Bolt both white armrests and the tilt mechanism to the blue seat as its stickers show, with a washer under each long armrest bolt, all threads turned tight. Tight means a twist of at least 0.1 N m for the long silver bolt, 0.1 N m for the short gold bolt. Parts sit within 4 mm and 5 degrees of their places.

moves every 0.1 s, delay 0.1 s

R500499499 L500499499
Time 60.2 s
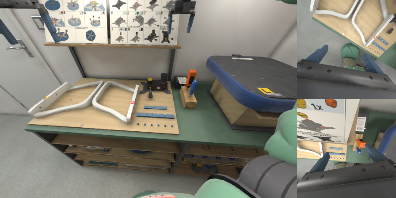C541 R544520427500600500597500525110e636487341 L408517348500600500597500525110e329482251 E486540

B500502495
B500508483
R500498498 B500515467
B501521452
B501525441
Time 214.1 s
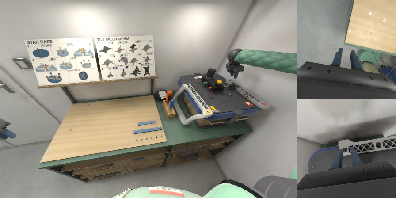C543 R679604439551585513525500403026e678536310 L314628317500600500599500516026e311554192 E494543

R447475477500489500500e505495490
R442484478499489500500e502495495
R439488480499489501500e499493500
R438492481499490501500
R437496483499489501500
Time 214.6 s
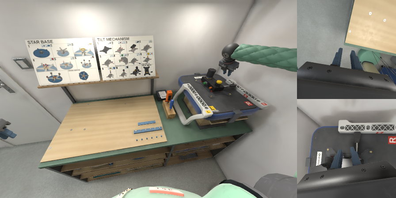C543 R648595429547585523544499410026e681534305 L314629318500600500599500516026e311554193 E494543

R437503487499489501500e490494517
R436509490499489500500e487492522
R436513493499489500500e483493528
R437516495499489501500e481494530
R438517497500489501500e478496533
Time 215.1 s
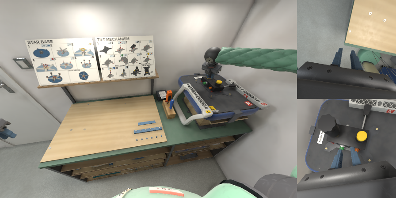C543 R613600424542586531562498421026e675531315 L314629318500600500599500516026e311554193 E494543

R438518498500489501500e475496535
R438520498499489501500e473498537
R439520498499489501500e470500538
R441522498500489501500e469501537
R442524498500489501500e467503537
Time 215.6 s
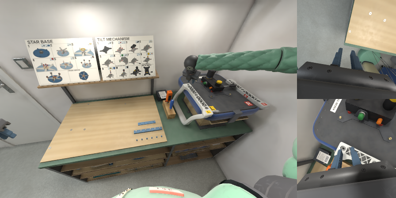C543 R580612423534586538576498436026e661529333 L314629317500600500599500516026e311554192 E494543

R442524499499489501500e464506538
R441526499499489501500e460508539
R443528500500489501500e461511536
R444528500500489501500e458511535
R444529500500489501500e457515534
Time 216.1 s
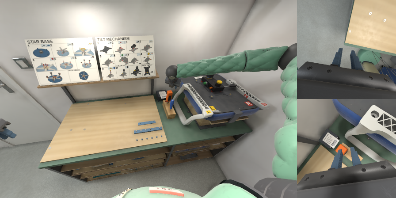C543 R548627423525587543588498452026e642533351 L314629317500600500599500516026e312554192 E494543

R444529500500489501500e456515532
R445530502500489501500e455519530
R444532503500489501500e452521529
R446531505500489501500e452521526
R446531506500489501500e450522524
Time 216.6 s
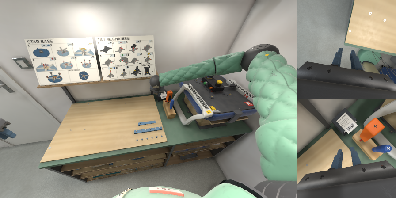C543 R517645425515587546596498472026e619542366 L314629317500600500599500516026e312554192 E494543

R446531507500489501500e451524521
R446530507500489501500e449526519
R445531508500490501500e446527517
R446530509500490501500e446528514
R445531510500490500500e446530511
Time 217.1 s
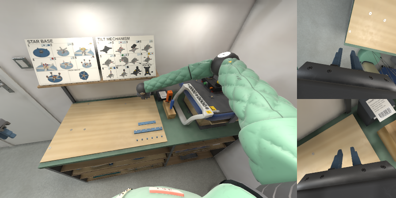C543 R487662429506588547600499490026e593554375 L315629317500600500599500516026e312554191 E494543

R444528512500490501500e443526509
R445529513500490501500e442528506
R444525516500491501500e441529503
R444522518500491501500e440529500
R446521519500492500500e440530496
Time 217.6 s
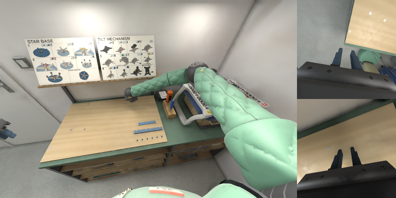C543 R456678437497588547600500508026e564568378 L315629317500600500599500516026e313554191 E494543

R453515518500493500500e445527494
R462512514500494501500e453523493
R479506509
hold
hold
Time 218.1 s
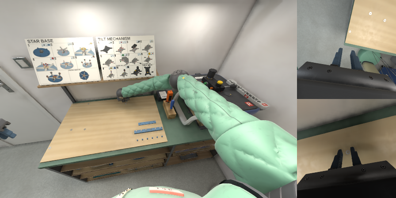C543 R440685444493589546599500516026e548575376 L316629317500600500599500516026e313554191 E494543

hold
hold
hold
R501498500
R501498501
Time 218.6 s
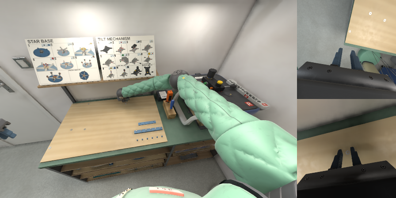C543 R440684444492588546599500516026e548575376 L315629317500600500599500516026e313554191 E494543

hold
hold
hold
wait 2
R501505502500500500485
R500512505
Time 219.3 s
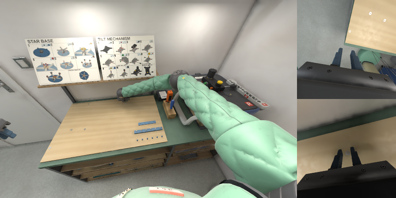C543 R440684444492588546599500516026e548576375 L315629317500600500599500516026e313554191 E494543

R500514507
R499510506
R500506503
R501504500
R501502499
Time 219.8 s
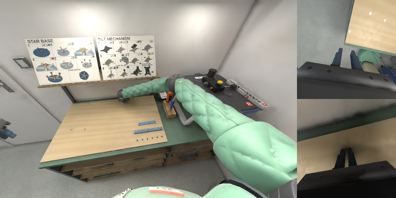C543 R439691448493589546599500516011e545581374 L316629317500600500599500516026e313554191 E494543

hold
hold
hold
R502500493
R503501487e497501499
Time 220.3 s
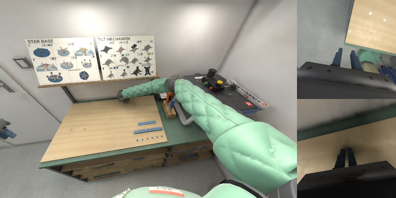C543 R439691448493588546599500516011e545582374 L315629317500600500599500516026e313554192 E494543

R504501480
R505501475
R506501474
R506501475498500500500
R505501476e500501500
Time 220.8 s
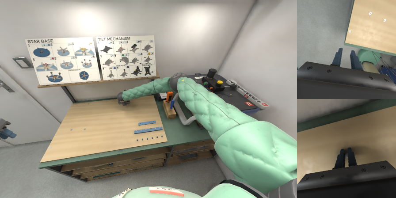C543 R441691437492588547599500516011e551579375 L315629317500600500599500516026e313554191 E494543

R505501474497500499500e499500500
R505501473496500499500e499502500
R505501475
R505501476497500500500
R505501476496500499500
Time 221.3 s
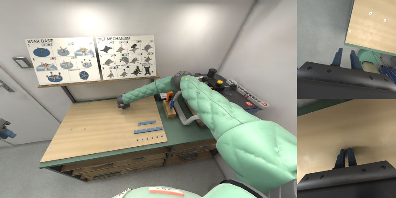C543 R443691425493590544599500516011e555577376 L315629317500600500599500516026e313554192 E494543

R505501476496500499500e499503499
R505501476496500500500e500503499
R505501479496500500500e500504499
R504500482497500499500e498505499
R502497490498500499500e497502499
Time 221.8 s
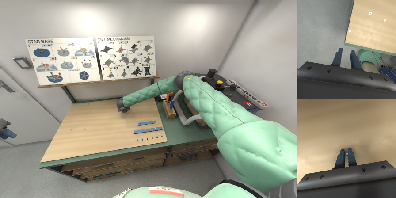C543 R445692413493592538599500517011e558577377 L315629317500600500599500516026e313554192 E494543

R501493496498500500500e496499500
R501491498493500499500e496498500
R502491496486500498500e494501500
R502490496484500497500
R502491495484500497500
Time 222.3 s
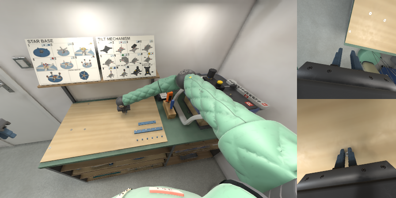C543 R446689411496597524599500516011e558575377 L315629317500600500599500516026e313554191 E494543

R501491494483500498500
R501491495484500498500
R501494497490500498500
hold
hold
